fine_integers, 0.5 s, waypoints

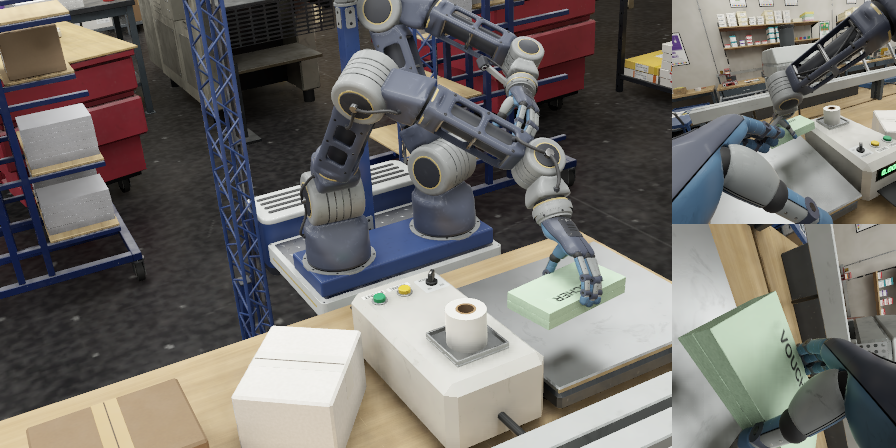R 745 38 1019, 11 -36 -93, 98 18 5, 81, tips 13 -5 104, 18 95 100, 4 92 104, -11 93 101. L 412 150 1167, 15 -71 -69, -97 1 -23, 81, tips 13 10 103, 18 -89 104, 3 -90 105, -11 -90 102. Camera 1673 -738 1738, -83 34 -43, 42 90 -10
74450,3755,101858,18043,21437,-2900,8060,1312,-531,10387,1755,9469,9985,357,9234,10442,-1063,9275,10094,41217,15011,116731,17208,-19078,9625,8060,1259,1031,10331,1776,-8902,10426,333,-8950,10525,-1057,-9013,10209

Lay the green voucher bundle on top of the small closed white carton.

73529,-79,110464,17268,22020,-2761,7150,912,3069,10187,1812,6863,10579,357,7034,10542,-1050,7968,10397,41230,15013,116716,17212,-19086,9628,8060,1259,1026,10333,1775,-8897,10428,333,-8946,10527,-1057,-9014,10208
